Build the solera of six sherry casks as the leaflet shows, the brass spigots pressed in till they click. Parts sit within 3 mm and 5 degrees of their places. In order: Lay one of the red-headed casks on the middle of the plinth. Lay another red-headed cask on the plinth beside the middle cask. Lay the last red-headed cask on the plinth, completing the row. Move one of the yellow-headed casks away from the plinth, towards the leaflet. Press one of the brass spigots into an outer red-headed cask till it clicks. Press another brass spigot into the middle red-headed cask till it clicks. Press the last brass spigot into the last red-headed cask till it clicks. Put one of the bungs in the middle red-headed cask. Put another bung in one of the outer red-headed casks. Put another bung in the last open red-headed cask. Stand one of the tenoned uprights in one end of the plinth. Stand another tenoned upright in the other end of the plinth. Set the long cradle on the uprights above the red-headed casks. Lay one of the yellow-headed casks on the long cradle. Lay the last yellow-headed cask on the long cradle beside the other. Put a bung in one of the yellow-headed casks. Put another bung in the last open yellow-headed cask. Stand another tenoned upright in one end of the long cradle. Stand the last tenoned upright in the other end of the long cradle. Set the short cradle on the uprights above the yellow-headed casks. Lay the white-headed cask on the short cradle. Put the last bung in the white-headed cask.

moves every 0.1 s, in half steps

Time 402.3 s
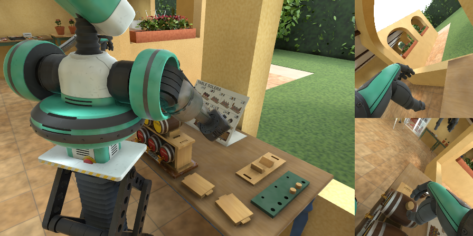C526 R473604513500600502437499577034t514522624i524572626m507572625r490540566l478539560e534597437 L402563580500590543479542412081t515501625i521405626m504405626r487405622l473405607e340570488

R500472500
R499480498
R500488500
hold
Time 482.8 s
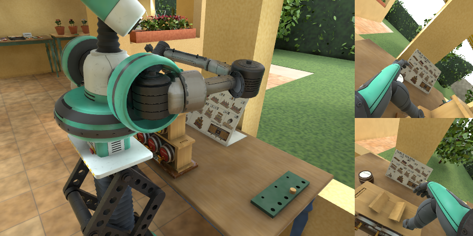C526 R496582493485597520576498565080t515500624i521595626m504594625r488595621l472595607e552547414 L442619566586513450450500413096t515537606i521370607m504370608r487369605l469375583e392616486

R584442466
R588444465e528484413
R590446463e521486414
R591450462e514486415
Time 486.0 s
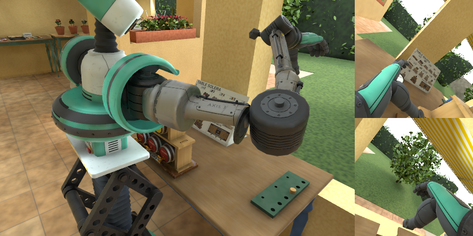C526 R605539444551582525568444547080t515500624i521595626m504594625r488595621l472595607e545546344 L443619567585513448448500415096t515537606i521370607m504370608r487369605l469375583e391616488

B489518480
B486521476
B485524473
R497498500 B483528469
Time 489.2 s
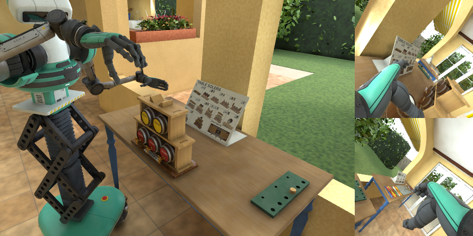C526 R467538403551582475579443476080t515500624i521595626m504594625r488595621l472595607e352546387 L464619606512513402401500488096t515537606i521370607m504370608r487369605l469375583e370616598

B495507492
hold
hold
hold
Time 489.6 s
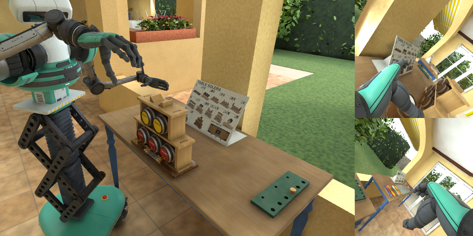C526 R466538403551582474579444475080t515500624i521595626m504594625r488595621l472595607e350546389 L464619607511513401401500489096t515537606i521370607m504370608r487369605l469375583e370616599

hold
hold
hold
L503492497503504500500t500496504i500504504m500504504r500504504l501503504
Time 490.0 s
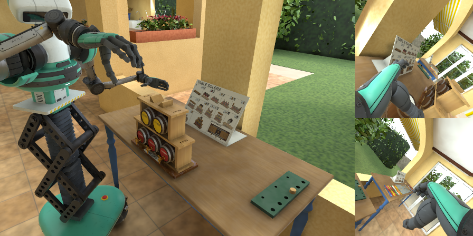C526 R466538403551582474579444475080t515500624i521595626m504594625r488595621l472595607e350546389 L464619607511513401401500489096t515537606i521371607m504370608r487369605l469375583e370616599

L508484491506510500500t500490508i500509508m500510508r500510508l502508509
L513476484509520498500t500488510i500511510m500512510r500512510l502510511
L514474480512526498500t500490507i500512509m500513509r500513509l502511510
L513476478516530497500t500493504i500507504m500508505r500505504l501504504
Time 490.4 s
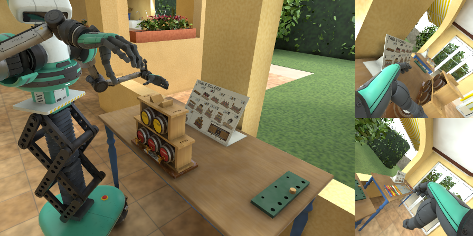C526 R466539403551582474579444475080t515500624i521595626m504594625r488595621l472595607e350546389 L466614603496520402400501504096t515524616i521383618m504383619r488383616l472387596e375614604

L512484477517532496500t500495502i500507504m500506503r500506504l500505504
L512496477519534494500t500496502m500503502
L512504477519534494500t500496502
L511512475519532494500t500500501i500502501m500501501
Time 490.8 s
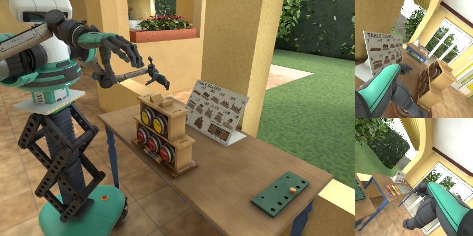C526 R466538403551582474579444475080t515500624i521595626m504594625r488595621l472595607e350546389 L468614598474533409404503529096t515519619i521388621m504387622r488387618l471390598e384609610

L511522475519532494500t500494502i500508503m500505501
L511536475517532496500t500502499i500501500m500500501
L510546478517530496500t500500501i500499499m500499500
L507554481515522496500t500502500
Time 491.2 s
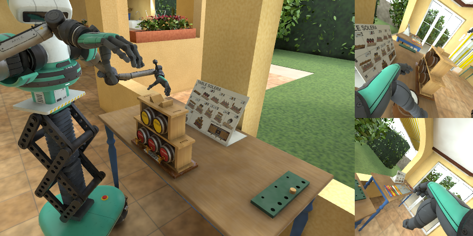C526 R466539403551582474579444475080t515500624i521595626m504594625r488595621l472595607e350546389 L469623594456545422413501550096t515519620i521390621m504388623r488387618l471390598e393604612

L505558485510516497500
L504548492i500499500
L502534499503502500500
L500520500
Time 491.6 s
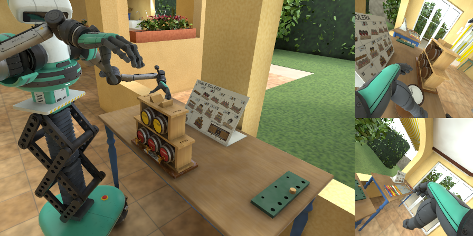C526 R466539403551582474579444475080t515500624i521595626m504594625r488595621l472595607e350546389 L469632592452547426416500554096t515518620i521388621m504388622r488387618l471390598e397603611

L500508500502500499500
L500502500
hold
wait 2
L499504498
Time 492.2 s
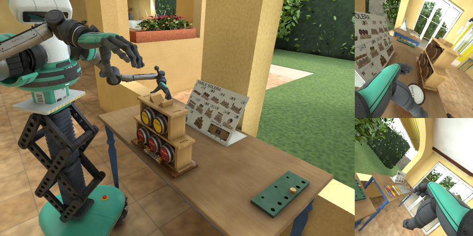C526 R466539403551582474579444475080t515500624i521595626m504594625r488595621l472595607e350546389 L469633592453548426416500554096t515518620i521388621m504388622r488387618l471390598e397604610

L500510497
L499520496
L500526494500502500500
L498536494
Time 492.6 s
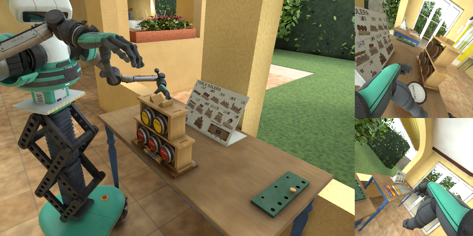C526 R466538403551582474579444475080t515500624i521595626m504594625r488595621l472595607e350546389 L469637591452548426416500555096t515518620i521388621m504388622r488387618l471390598e398604610

L496542493
L495550491
L495554491
L494554490
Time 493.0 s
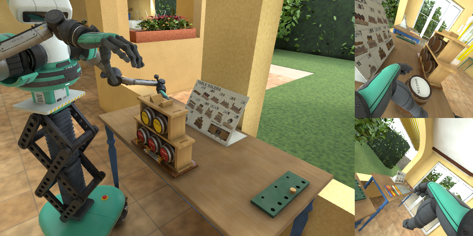C526 R466538403551582474579444475080t515500624i521595626m504594625r488595621l472595607e350546389 L468648590452548426416500555096t515518620i521388621m504388622r488387618l471390598e400604607

L494554490
L494550490
L495544491
L494534492
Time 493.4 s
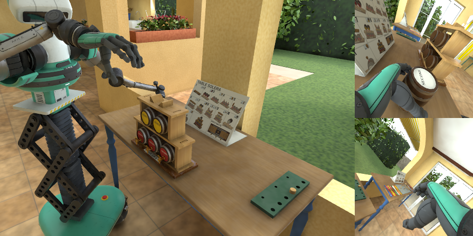C526 R466539403551582474579444475080t515500624i521595626m504594625r488595621l472595607e350546389 L467658587452548426416500555096t515518620i521388621m504388622r488387618l471390598e403604605

L495524494
L496514495
L499506498
L500502500
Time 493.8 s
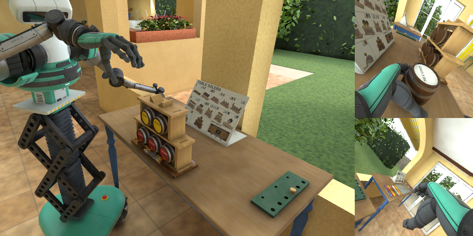C526 R466538403551582474579444475080t515500624i521595626m504594625r488595621l472595607e350546389 L466661587452548426416500555096t515518620i521388621m504388622r488387618l471390598e403604604

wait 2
Lt500497502i500502502m500503502r500503502l500503502
Lt500491504i500507504m500509503r500509503l501507505
Lt500487504i500513504m500513503r500513503l501510506
Lt500486503i500515503m500512502r500512501l501510506
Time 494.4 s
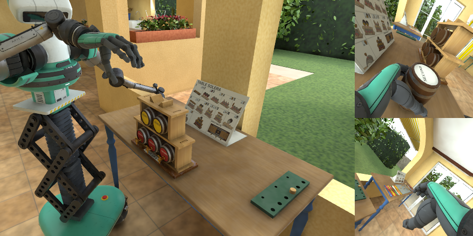C526 R466539403551582474579444475080t515500624i521595626m504594625r488595621l472595607e350546389 L466661587452548426416500555096t515511623i521395624m504396625r488395621l472396602e404604604

Lt500498501i500504501m500511501r500511500l500507504
Lt500507498i500494499m500512500r500512500
Lt500499500i500507502m500501500r500504500l500504502
Lt501475503i499518502m500503500r500503501
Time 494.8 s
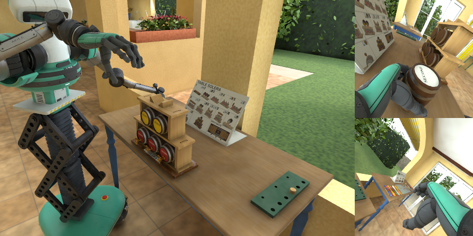C526 R466539403551582474579444475080t515500624i521595626m504594625r488595621l472595607e350546389 L466661587452548426416500555096t515514622i521397625m504405626r488407621l472403606e404604604

Lt502454502i499528502m500505500r500499500
Lt502454500i499522501m500509500r500504500
Lt502452500i500528499m500516499l500501500
Lt502451500i500529499r500507501l500505502
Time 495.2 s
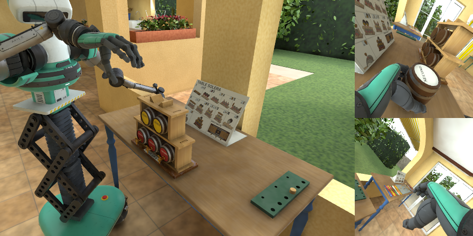C526 R466538403551582474579444475080t515500624i521595626m504594625r488595621l472595607e350546389 L466661587452548426416500555089t515507624i521404625m504403625r487405621l472407608e403604604

hold
hold
L500496500
L500490500
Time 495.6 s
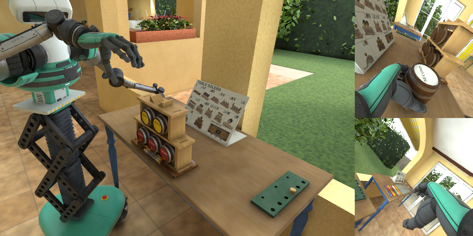C526 R466538403551582474579444475080t515500624i521595626m504594625r488595621l472595607e350546389 L466661587452548427416500555089t516507624i521403625m504403625r487405621l472410609e403604604

L500482500
L500472500
L499464498t500452500r501506500
L500458500
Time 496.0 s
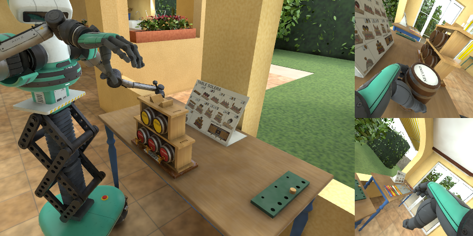C526 R466538403551582474579444475080t515500624i521595626m504594625r488595621l472595607e350546389 L466655587452548427416500555089t516507624i521403625m504403625r487405621l472410609e400606605

L500462500
L500470500
L500482500
L500490500
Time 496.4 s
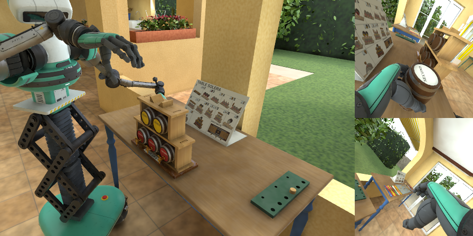C526 R466539403551582474579444475080t515500624i521595626m504594625r488595621l472595607e350546389 L467650587452548427416500555088t515506625i521403625m504403625r487404621l472410609e397607606

hold
hold
hold
L513488502502500499500
L528476502505500496500
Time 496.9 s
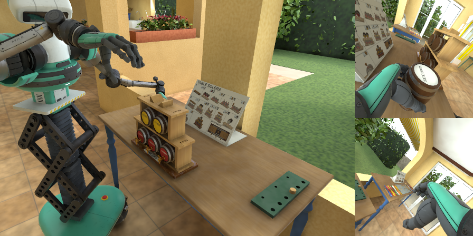C526 R466538403551582474579444475080t515500624i521595626m504594625r488595621l472595607e350546389 L468648587452549427416500555088t515506625i521403625m504403625r487404621l472410609e397606606

L547456500511502491500
L559438492517502486500
L561422482522502479500
L556416473525502474500
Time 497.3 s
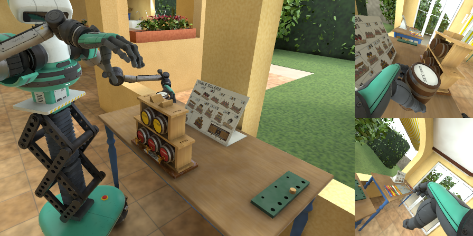C526 R466539403551582474579444475080t515500624i521595626m504594625r488595621l472595607e350546389 L480636585458563435417503556089t515506624i521403625m504403625r487404621l472410609e403603607

L549414461526502472500
L542416454526502472500
L534420447526502472500
L529422444526504472500
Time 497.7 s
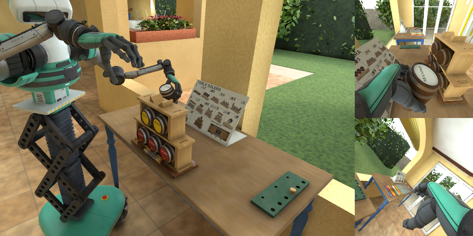C526 R466539403551582474579444475080t515500624i521595626m504594625r488595621l472595607e350546389 L489620575471582450420508559089t515507624i521403625m504403625r487404621l472410609e404602607

L522424439526504472500
L519428436526502472500
L514430433526502472500
L513432432526502472500
